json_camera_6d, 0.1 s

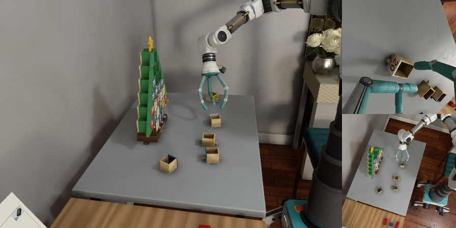R 187 -29 1289, 8 100 -3, 3 -3 -100, 58, tips 0 30 179, 33 19 199, -33 19 200. Camera 653, -5 -88 -47
{"arm": {"position": [0.187, -0.029, 1.289], "rotation": [0.996, -0.078, 0.037, 0.034, -0.033, -0.999], "gripper": 0.058, "thumb": [0.000, 0.030, 0.179], "index": [0.033, 0.019, 0.199], "middle": [-0.033, 0.019, 0.200]}}

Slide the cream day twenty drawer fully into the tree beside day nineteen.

{"arm": {"position": [0.189, -0.026, 1.292], "rotation": [0.994, -0.086, 0.071, 0.067, -0.040, -0.997], "gripper": 0.058, "thumb": [0.000, 0.029, 0.180], "index": [0.033, 0.019, 0.199], "middle": [-0.033, 0.019, 0.199]}}
